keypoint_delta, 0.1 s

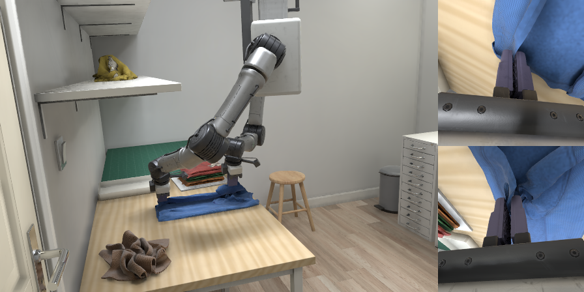R 27 489 1471, -8 95 31, 24 32 -92, 5. L -272 526 1428, -11 90 42, 23 44 -87, 3. Base. Camera 576, -1 22 98, 100 6 0

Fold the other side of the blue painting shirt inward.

R507521478496494514498499506 L504513484496491520498492511 B500500500
